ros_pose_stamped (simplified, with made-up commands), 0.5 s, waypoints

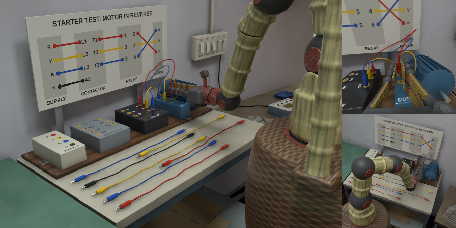R 710 -217 128, 100 -7 -7, -7 -100 -1, 11. Base. Camera -239 847 561, 63 -69 -35, -74 -67 -1
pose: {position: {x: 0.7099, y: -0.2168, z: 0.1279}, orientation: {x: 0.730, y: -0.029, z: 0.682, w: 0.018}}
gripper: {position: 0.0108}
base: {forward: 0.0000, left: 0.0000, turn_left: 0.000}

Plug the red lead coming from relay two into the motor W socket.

pose: {position: {x: 0.7085, y: -0.2170, z: 0.1212}, orientation: {x: 0.730, y: -0.029, z: 0.682, w: 0.019}}
gripper: {position: 0.0000}
base: {forward: 0.0001, left: 0.0000, turn_left: 0.000}
